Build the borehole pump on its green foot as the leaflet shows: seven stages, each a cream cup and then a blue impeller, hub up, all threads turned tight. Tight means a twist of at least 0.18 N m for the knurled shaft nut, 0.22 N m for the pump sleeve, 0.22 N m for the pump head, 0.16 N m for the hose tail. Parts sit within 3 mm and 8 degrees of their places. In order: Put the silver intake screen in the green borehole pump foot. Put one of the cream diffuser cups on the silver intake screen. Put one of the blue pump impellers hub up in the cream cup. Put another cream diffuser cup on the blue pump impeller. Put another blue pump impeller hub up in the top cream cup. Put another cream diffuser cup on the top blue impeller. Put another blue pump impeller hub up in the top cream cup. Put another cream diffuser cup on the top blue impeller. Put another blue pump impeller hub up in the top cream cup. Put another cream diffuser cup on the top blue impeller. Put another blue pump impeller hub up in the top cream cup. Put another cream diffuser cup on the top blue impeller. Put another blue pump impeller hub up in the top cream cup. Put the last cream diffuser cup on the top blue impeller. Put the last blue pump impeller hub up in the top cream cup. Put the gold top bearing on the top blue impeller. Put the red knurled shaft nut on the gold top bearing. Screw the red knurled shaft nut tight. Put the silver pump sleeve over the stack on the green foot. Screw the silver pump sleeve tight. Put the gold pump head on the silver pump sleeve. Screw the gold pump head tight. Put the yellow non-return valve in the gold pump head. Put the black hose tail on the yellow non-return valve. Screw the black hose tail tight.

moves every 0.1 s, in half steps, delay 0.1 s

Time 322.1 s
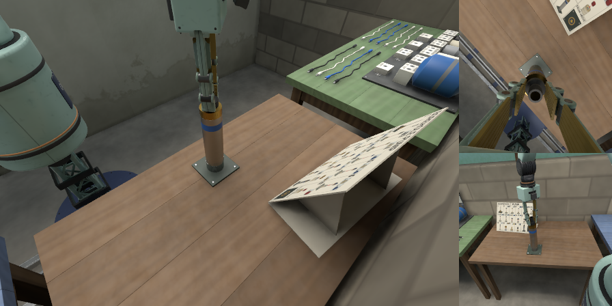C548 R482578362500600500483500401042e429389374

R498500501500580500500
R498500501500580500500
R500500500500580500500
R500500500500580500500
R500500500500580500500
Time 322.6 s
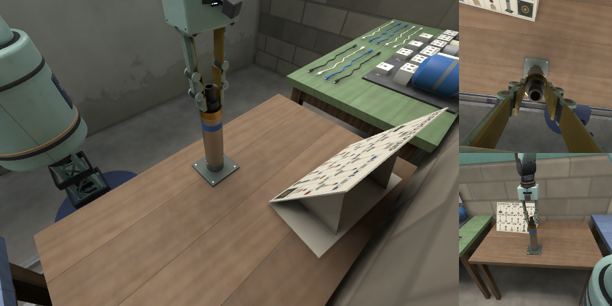C548 R482578362500600500419500441042e429389373

R500500500500580500500
R500500500500580500500
R501500502500580500500
R501500502500580500500
R500500500500580500500
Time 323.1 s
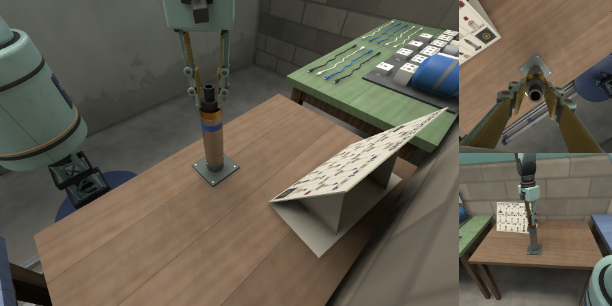C548 R482578362500600500402500522042e429389374

R500500500500580500500
R501500502500580500500
R501500502500580500500
R500500500500580500500
R500500500500580500500
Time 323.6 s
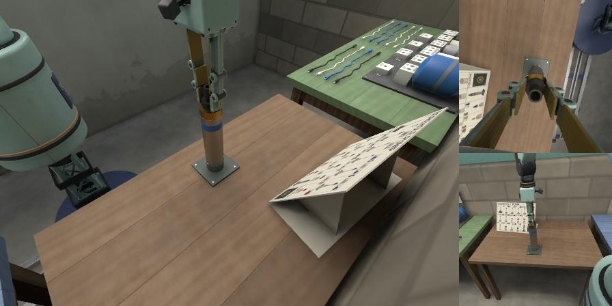C548 R482578362500600500446500584042e429389374

R500500500500580500500
R501500502500570500513
R500500500500540500500
R500500500
hold
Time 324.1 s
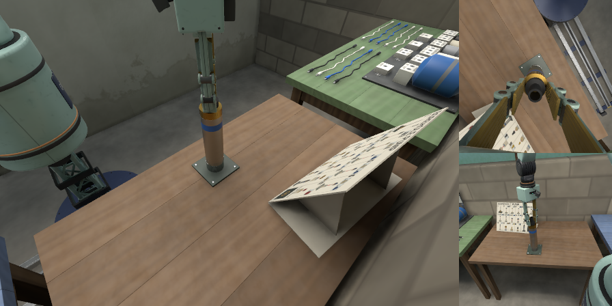C548 R482578363500600500499500600055e429389374

hold
hold
R500500500500466500500
R500500500500430500500
R500500500500418500500
R500500500500420500500
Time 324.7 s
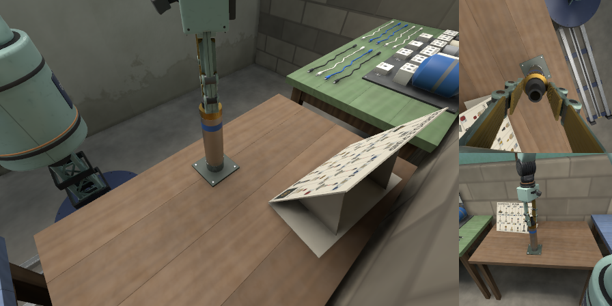C548 R482578362500600500465500594055e429389374

R500500500500420500500
R500500500500420500500
R500500500500420500500
R500500500500420500500
R500500500501420502500
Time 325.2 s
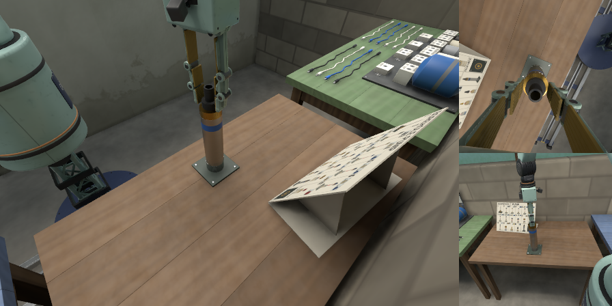C548 R482578363500600500413500550055e429389374

R500500500501420502500
R500500500500420500500
R500500500499420498500
R500500500500420500500
R500500500500420500500
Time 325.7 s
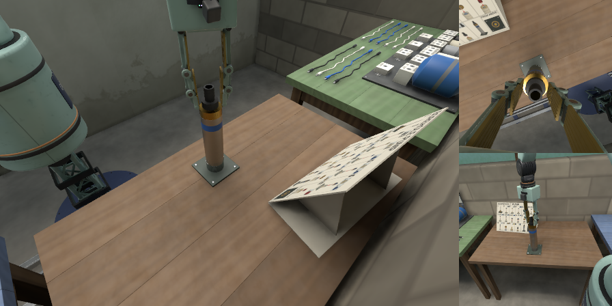C548 R482578363500600500403500475055e429389374

R500500500500420500500
R500500500500420500500
R500500500500420500500
R500500500500420500500
R500500500500420500500
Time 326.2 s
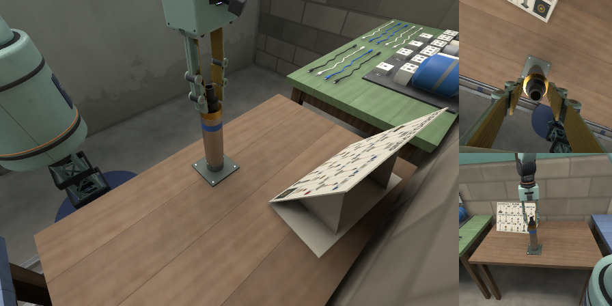C548 R482578363500600500449500414055e429389374

R502500499500420500500
R500500500500420500500
R500500500500420500500
R500500500500420500500
R500500500500420500500
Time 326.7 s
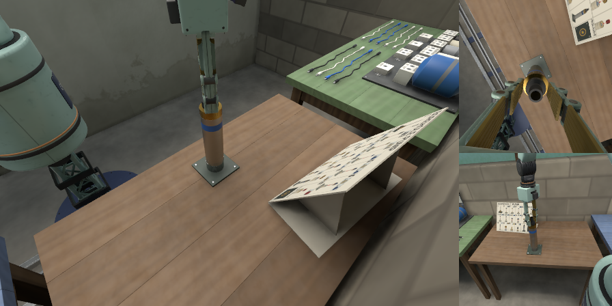C548 R482578363500600500523500403055e429389373

R500498500499420498500
R500500500499420498500
R500500500500420500500
R500500500500420500500
R500500500500420500500
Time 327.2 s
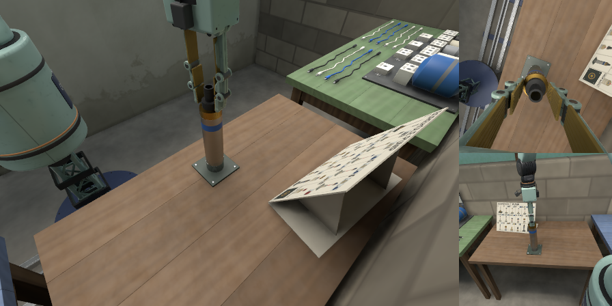C548 R482578363500600500585500447055e429389374

R500500500500420500500
R500500500500420500500
R500500500500420500500
R500500500500420500500
R500500500500420500500
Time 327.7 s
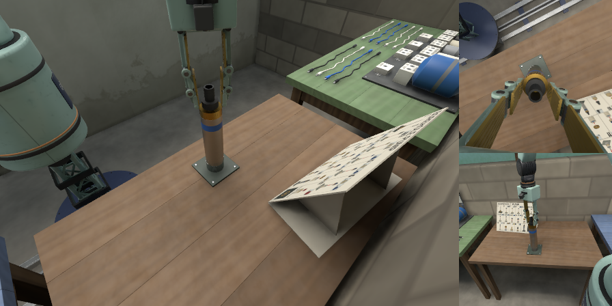C548 R482578363500600500596500529055e429389373

R500500500500420500500
R500500500499420498500
R500500500500420500500
R500500500500430500500
R500500500500460500500
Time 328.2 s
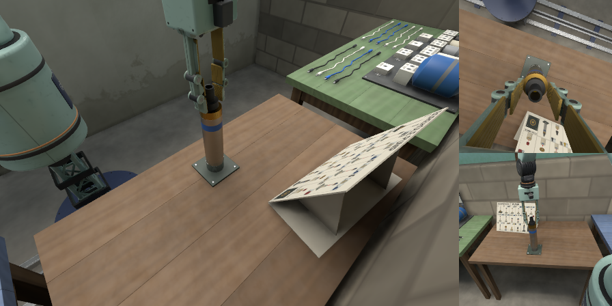C548 R482578363500600500555500584055e429389374

hold
R500500500
R500500500500502500478
hold
R500500500
